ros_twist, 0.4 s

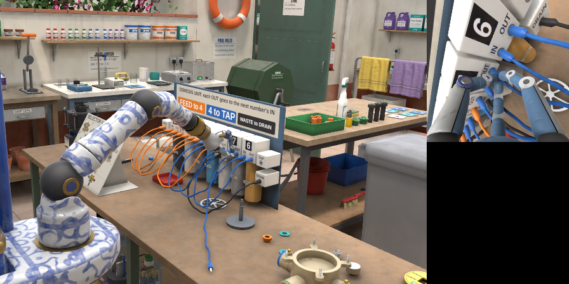R 811 169 215, 79 -11 -60, -60 8 -80, 5, tips 0 -9 144, 10 4 147, -9 7 146. Base. Camera -372 -1169 741, 61 75 -26, 78 -62 4

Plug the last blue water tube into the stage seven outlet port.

twist: {linear: {x: -0.038, y: -0.002, z: -0.002}, angular: {x: -0.01, y: -0.04, z: 0.02}}
gripper: {position: 0.006}
thumb: {thumb_x: 0.000, thumb_y: -0.013, thumb_z: 0.005}
index: {index_x: 0.025, index_y: 0.016, index_z: 0.009}
middle: {middle_x: -0.022, middle_y: 0.013, middle_z: 0.008}
cmd_vel: {linear: {x: 0.000, y: 0.000}, angular: {z: 0.000}}
